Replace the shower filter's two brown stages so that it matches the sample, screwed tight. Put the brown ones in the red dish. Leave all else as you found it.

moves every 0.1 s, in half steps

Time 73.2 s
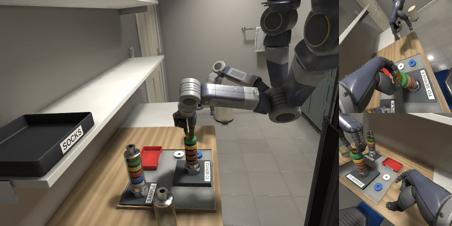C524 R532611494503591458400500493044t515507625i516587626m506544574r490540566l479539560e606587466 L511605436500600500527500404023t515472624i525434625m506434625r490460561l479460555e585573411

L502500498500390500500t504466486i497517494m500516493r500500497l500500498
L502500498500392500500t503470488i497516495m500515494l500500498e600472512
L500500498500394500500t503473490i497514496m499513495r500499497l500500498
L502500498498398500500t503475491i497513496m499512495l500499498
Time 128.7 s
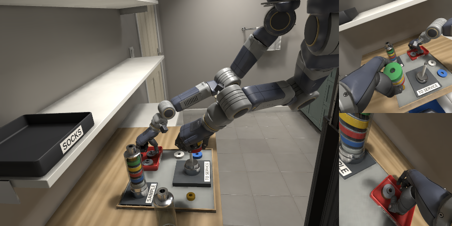C524 R462642460500600500401500489021t516522606i517572607m506544574r490540566l479539560e560572488 L513598403505593537599500486041t515483624i523427625m506426625r490457556l478458551e600566418

R502500498500534500500
R502500498500534500500
R502500498500536500500
R502500498502536500500
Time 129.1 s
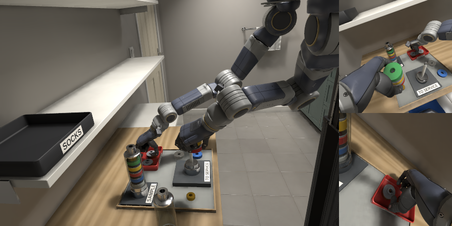C524 R462643460500600500401500515021t516522606i517572607m506544574r490540566l479539560e560573483 L513598403505593537599500486041t515483624i523427625m506426625r490457556l478458551e600566418

R502500496502534500500
R502500496500534500500
R504500498500534502500
R504500498500534502500
